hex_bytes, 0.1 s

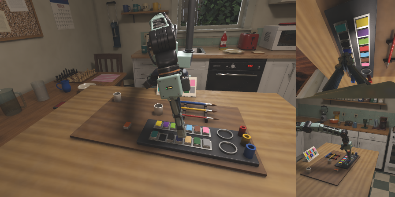R 92 313 381, 19 95 -26, 28 20 94, 0. Base. Camera 383, -2 45 89, 100 4 0

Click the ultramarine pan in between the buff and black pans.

80E80B82B800800800FFF800800800
